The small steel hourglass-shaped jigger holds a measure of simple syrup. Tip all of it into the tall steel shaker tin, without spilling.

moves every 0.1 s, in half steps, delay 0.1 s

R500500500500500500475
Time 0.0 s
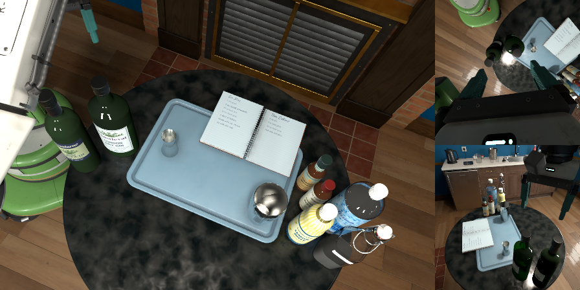C564 R447619350500600501592499538094e437595275

R507508495e494500492
R518522489e483494483
R535544477504500501500e466496463
R552564470510502503500e454498453
R562580464519504506500e446508446
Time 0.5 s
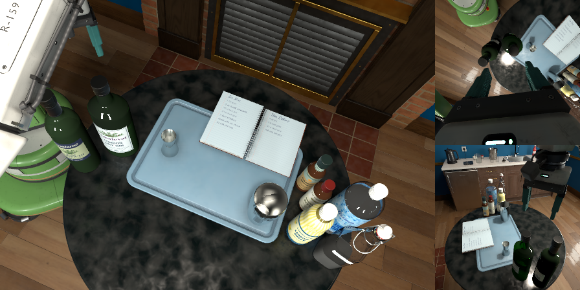C564 R454628346499600504592499538069e431594269

R568586463528504508500e458546448
R570590465538504511500e472596453
R570592468546506513500
R567592473554508517500
R565592479558508518500
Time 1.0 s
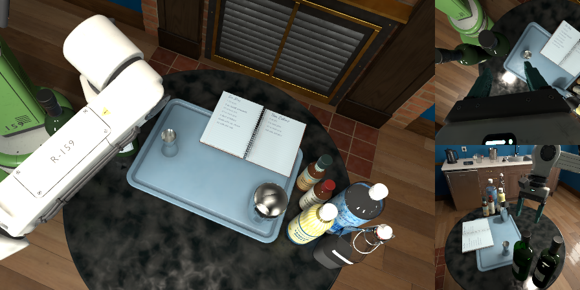C564 R470649338490594533594498534069e424611259

R564594484560508519500
R563594485560510519500
R559596490558510518500
R554600496554508517500
R543600508544506514500
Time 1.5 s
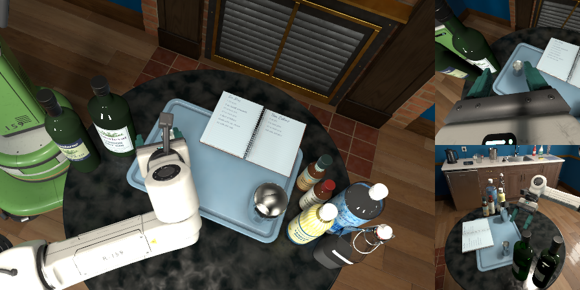C564 R488676333480557580597499525069e420654265

R531596519531504510500
R517576523517504504500
R507550522507502501500
R501524517
R499512510
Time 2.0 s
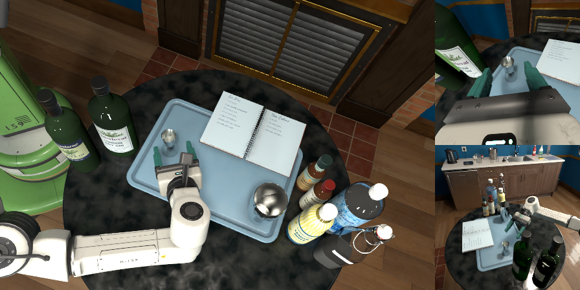C564 R492694338480542588597500523069e422666275

hold
hold
hold
hold
R498514509
R494530519
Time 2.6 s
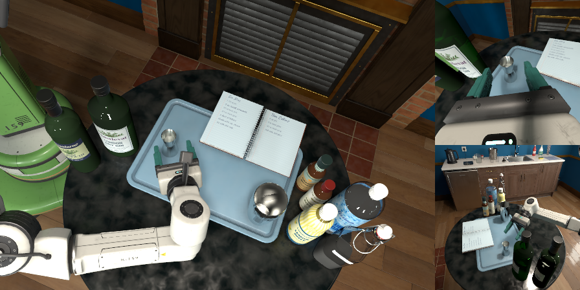C564 R492695339480543588597500522069e422667275

R489550535
R485560545
R485558548
R488544545500500500460
R490530536500500500460
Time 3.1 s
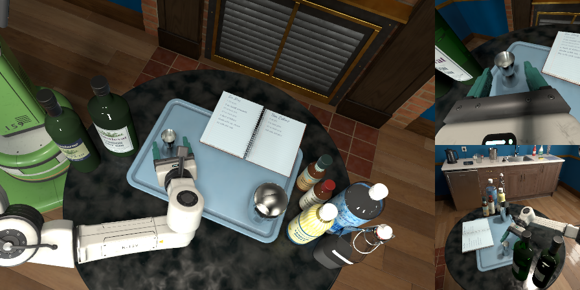C564 R489709350480542588597500523069e421674281

R492518528500500500460
R495510515
R498502506500500500460
R500500500500500500460
R500498500500500500460
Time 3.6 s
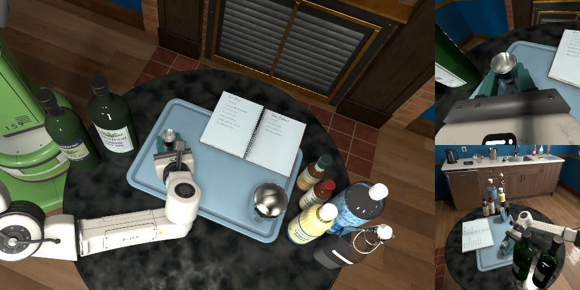C564 R488711353479542588597500523037e420676282

hold
hold
hold
R500484500
R500466500
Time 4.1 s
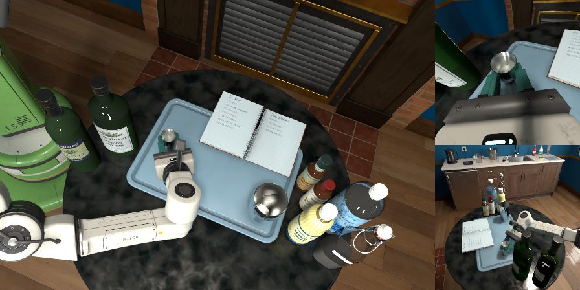C564 R488711353479542588597500523034e420676282

R501444498
R504426498500502500500
R510410495500506500500
R521404491500512500500
R538410483502528501500
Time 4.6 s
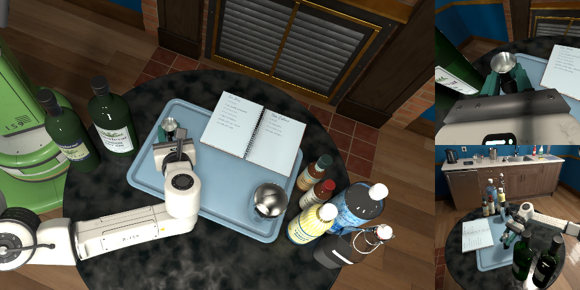C564 R490693353482543589598500520034e421671278

R555420476502542501500
R564436468500552500500
R571454466500554500500
R572468464501556498500
R574476463501558498500
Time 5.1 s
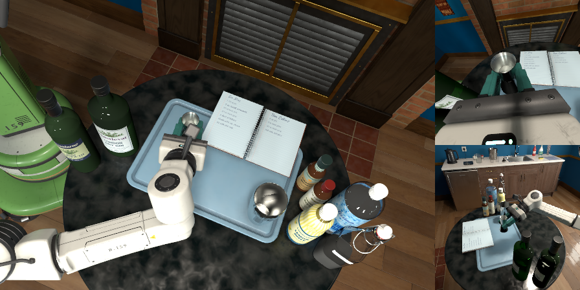C564 R505676345518543588598500479034e417666270

R573482460500558500500
R576486457500556500500
R580490453498556499500
R584492451498554499500
R580496453500542500500
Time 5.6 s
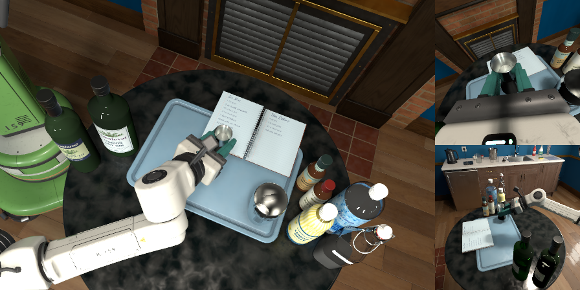C564 R528672333562542566572500431034e415661265

R570498458500530500500
R551500468498518499500
R531500482
R516502490
hold
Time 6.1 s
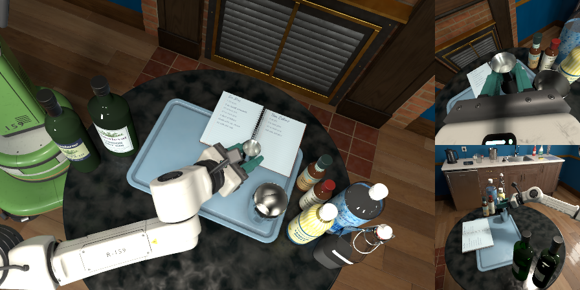C564 R539672325571542556562500421034e420658267

hold
R500498500
hold
hold
hold
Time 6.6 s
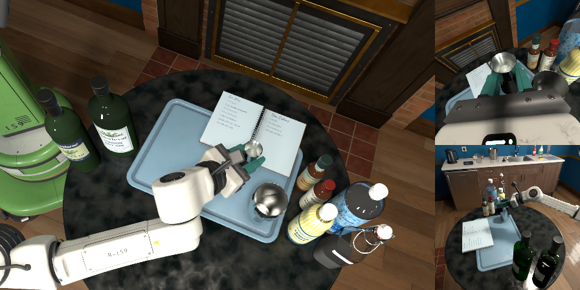C564 R540672325571542556562500421034e420657267

hold
R508500488
R519498474
R532498456503502503500
R539498449509504508500
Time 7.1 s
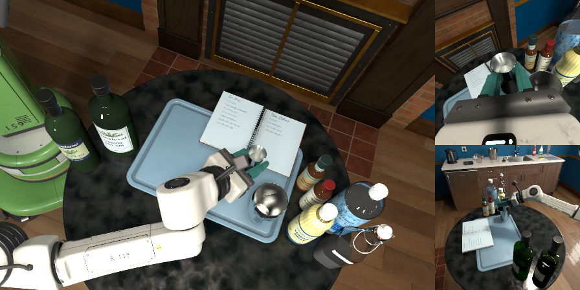C564 R543672320571542556562501421034e422657268

R537496450524508518500
R530496462538512530500
R516496482544514535500
R503496500545514536500
R494500510547514537500
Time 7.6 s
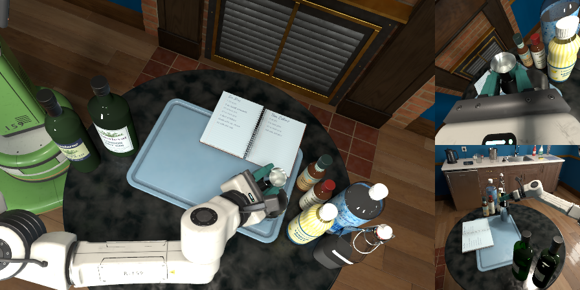C564 R549671313566540563549541423034e428656273

R493506515547512537500
R491512516547512537500
R493514515547514535500
R495514515547514535500
R498512512547512537500
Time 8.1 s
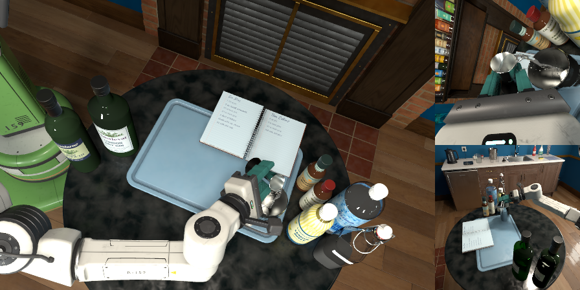C564 R548674316562533571520582445034e428660276

R501506508547512537500
R502504504547514537500
R504500501545514536500
R507496498545512536500
R510492495547512537500
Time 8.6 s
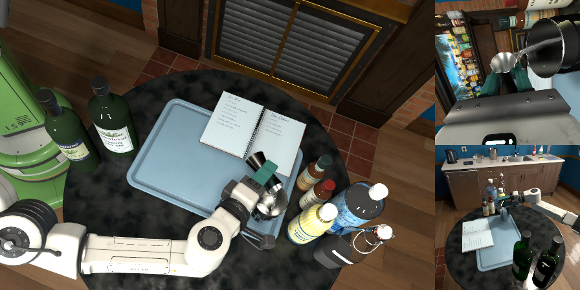C564 R548675317561523575488597480034e429662279

R511490491547514537500
R510488488545514536500
R510488488545514533500
R511490491535510527500
R506492492526508519500
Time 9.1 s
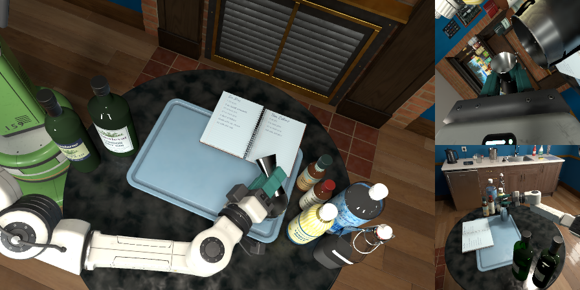C564 R551672315565511575456586526034e431664282

R503494497512504510500
R498500499505502504500
R500498500
hold
hold
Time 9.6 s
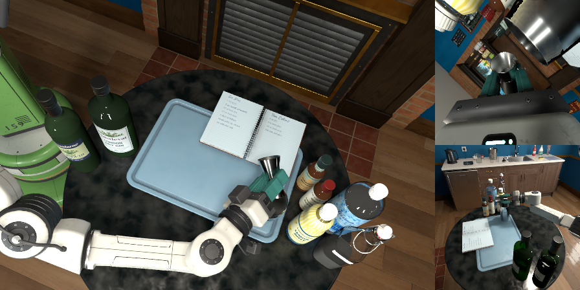C564 R552672314566510574452582532034e431664282

hold
R496504505486496488500
R491508511470492477500
R488510514456486465500
R485510514445484456500
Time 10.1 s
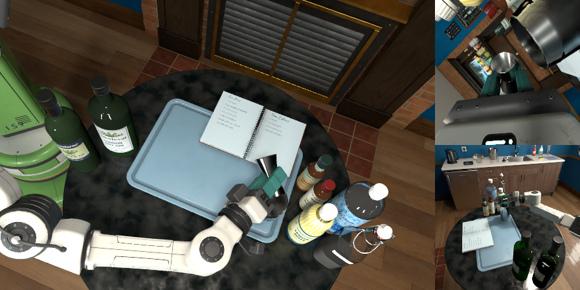C564 R551673315564513575461590518034e430664282

R487510512440482454500
R487508510440484454500
R489502504440482454500
R489498501441482452500
R475496510441480452500
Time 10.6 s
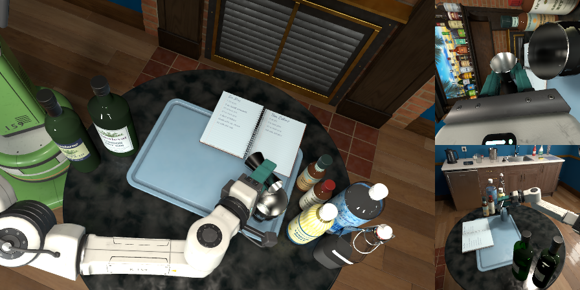C564 R547675318561529574507590458034e429661277

R455498525442476453500
R433500538450466454500
R422502549455456457500
R419504552460448458500
R419506555467442459500
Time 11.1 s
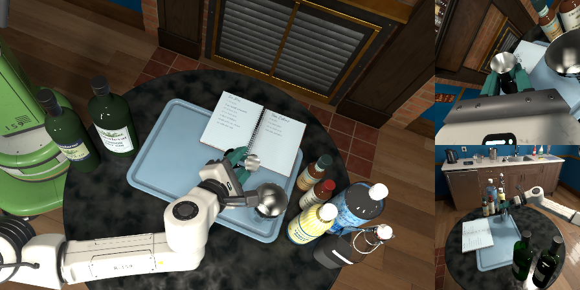C564 R531675327551539576557551435034e420663271

R419510552474438459500
R418512553478434461500
R416516552484432463500
R413520552490430465500
R408532553496428468500
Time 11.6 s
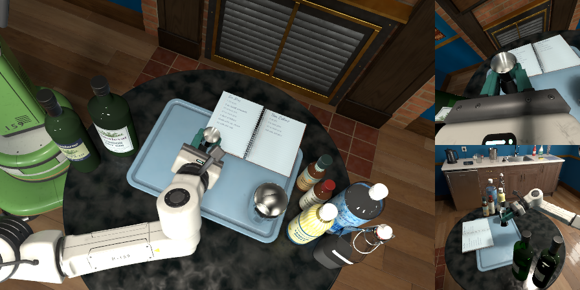C564 R512679340522542588594516469034e419666272

R406544554499430473500
R412566551500440484500
R424582543501454496500
R450592528502472501500
R472590518
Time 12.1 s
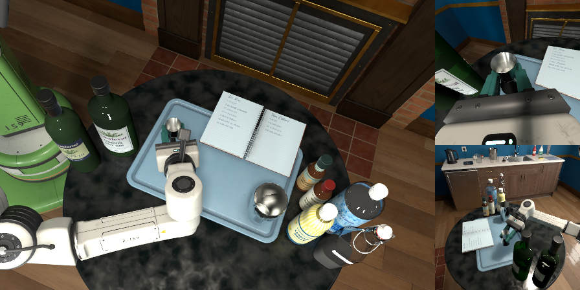C564 R490695352482542589598500520034e421672278

R488572508
R495552503
R500536500
R500526500
R500512500
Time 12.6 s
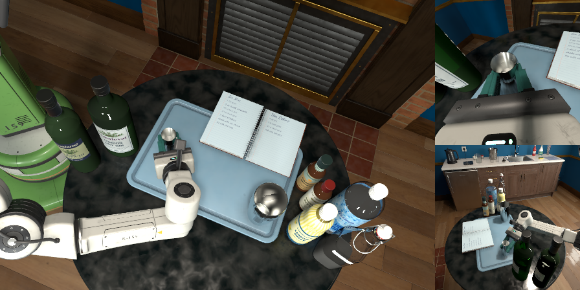C564 R488710353480542588598500522034e420677283

hold
hold
R500502500500500500532
hold
hold
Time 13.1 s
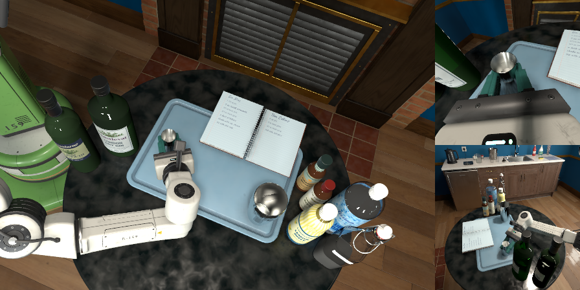C564 R488711353480542588597500522034e420678284

hold
hold
hold
hold
hold
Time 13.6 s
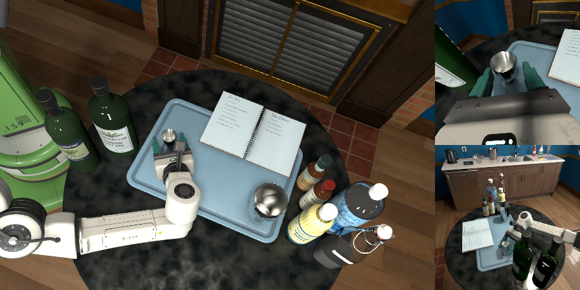C564 R488712353480542588597500522066e420678284

R501494493
R505484478
R509468458
R512450442
R514438438
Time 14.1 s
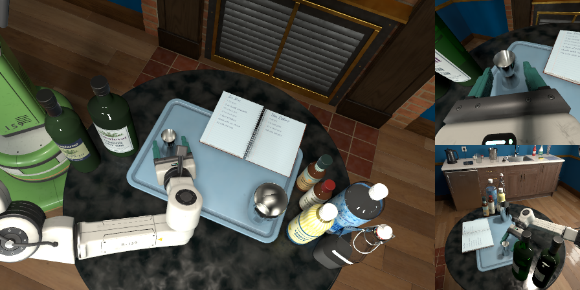C564 R489707347480542588598500522066e420676282

R514430444
R511436457
R506452471
R503472484
R501486493
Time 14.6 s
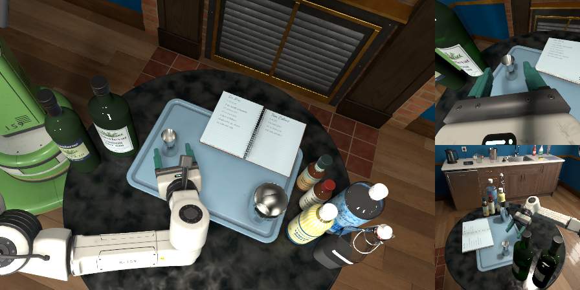C564 R492692335480542588598500522066e422667275

hold
hold
hold
hold
hold
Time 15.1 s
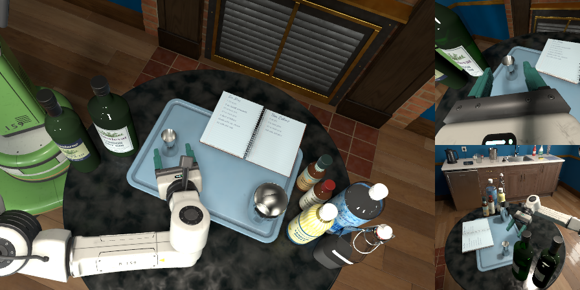C564 R492691335480542588598500522066e422667275

hold
hold
hold
hold
hold
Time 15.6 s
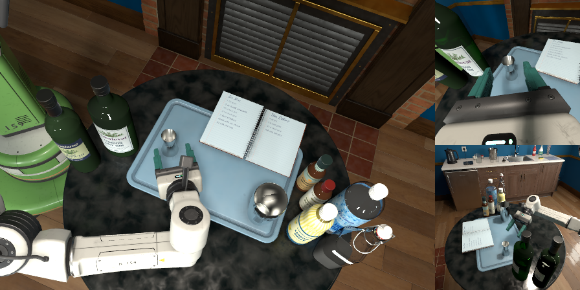C564 R492691335480542588598500522066e422667275

hold
hold
hold
hold
hold
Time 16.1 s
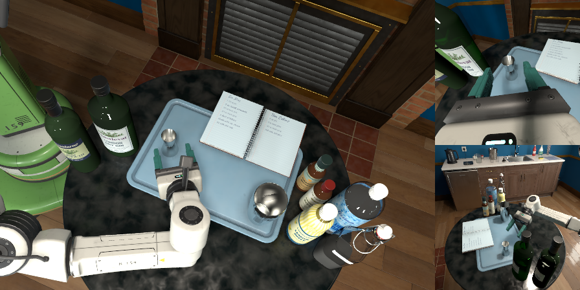C564 R492691335480542588598500522066e422667275

done
